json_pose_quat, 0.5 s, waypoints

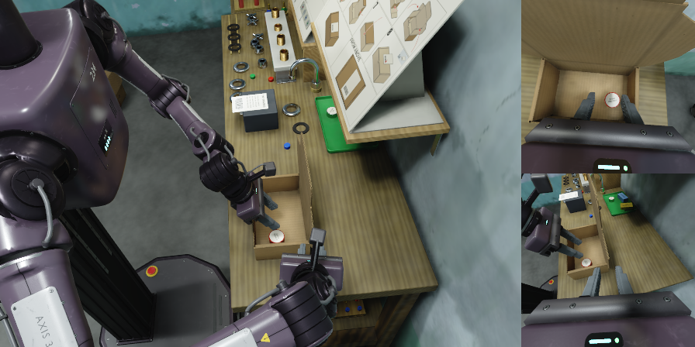R 497 -178 177, 16 76 -63, 98 -20 0, 27. L 427 -30 100, 50 -2 -87, -3 -100 0, 47. Base. Camera 416 -567 916, -1 64 -77, 99 -8 -8
{"right": {"position": [0.497, -0.178, 0.177], "rotation": [0.273, -0.700, -0.570, -0.333], "gripper": 0.027}, "left": {"position": [0.427, -0.030, 0.100], "rotation": [0.005, 0.966, -0.013, 0.259], "gripper": 0.047}, "base": [0.000, 0.000, 0.000]}

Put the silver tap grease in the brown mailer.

{"right": {"position": [0.497, -0.177, 0.178], "rotation": [0.272, -0.700, -0.570, -0.333]}, "left": {"position": [0.447, 0.157, 0.131], "rotation": [-0.012, 0.963, 0.035, 0.267], "gripper": 0.055}}
